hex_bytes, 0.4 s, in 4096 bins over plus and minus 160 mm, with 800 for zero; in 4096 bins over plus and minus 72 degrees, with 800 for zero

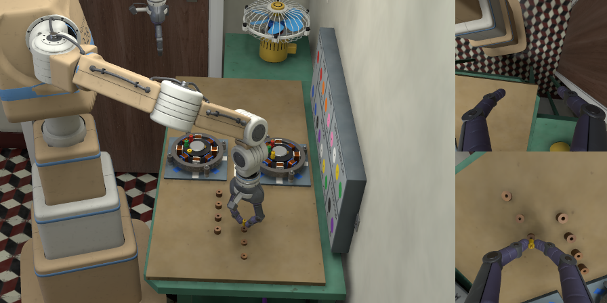R 79 1178 1060, 0 100 0, -85 0 52, 6, tips 0 -11 146, 0 11 146. L -195 1063 1732, 0 100 0, -15 0 99, 89, tips 0 53 146, 0 -52 147. Base. Camera 2049, 2 66 75, 100 -3 0

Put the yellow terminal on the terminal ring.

70F9DE6708017FD700FFF8008008008008008008008008008008008004B9800800800800800800800800800
